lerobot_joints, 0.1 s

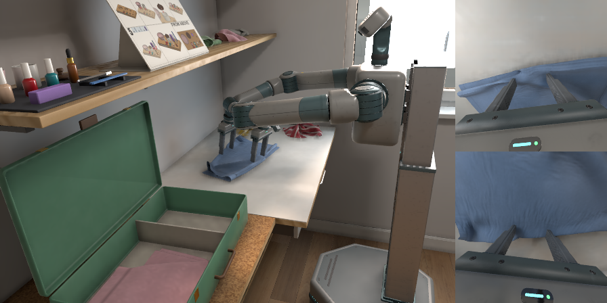R joints 85 12 -102 60 -99 71 -116, 793 -88 26, 20 -5 -98, 21 98 0, 80. L joints 84 12 -101 99 69 -76 79, 592 -43 26, 21 -5 -98, 21 98 0, 80. Torso joints 688. Base. Camera -26 1497 738, 42 -82 -38, -90 -43 -7
{"right_j1.pos": 85.1, "right_j2.pos": 12.2, "right_j3.pos": -101.9, "right_j4.pos": 60.4, "right_j5.pos": -99.1, "right_j6.pos": 70.7, "right_j7.pos": -116.4, "right_grip.pos": 62, "left_j1.pos": 83.9, "left_j2.pos": 12.0, "left_j3.pos": -101.3, "left_j4.pos": 99.1, "left_j5.pos": 69.4, "left_j6.pos": -75.9, "left_j7.pos": 79.1, "left_grip.pos": 63, "t1.pos": 688.3, "forward.pos": 0.0, "left.pos": 0.0, "turn_left.pos": 0.0}

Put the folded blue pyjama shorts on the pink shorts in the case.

{"right_j1.pos": 85.0, "right_j2.pos": 12.1, "right_j3.pos": -102.0, "right_j4.pos": 60.1, "right_j5.pos": -99.2, "right_j6.pos": 70.6, "right_j7.pos": -116.5, "right_grip.pos": 62, "left_j1.pos": 83.7, "left_j2.pos": 11.9, "left_j3.pos": -101.4, "left_j4.pos": 98.9, "left_j5.pos": 69.2, "left_j6.pos": -75.7, "left_j7.pos": 79.0, "left_grip.pos": 63, "t1.pos": 688.2, "forward.pos": 0.1, "left.pos": 0.0, "turn_left.pos": 0.0}
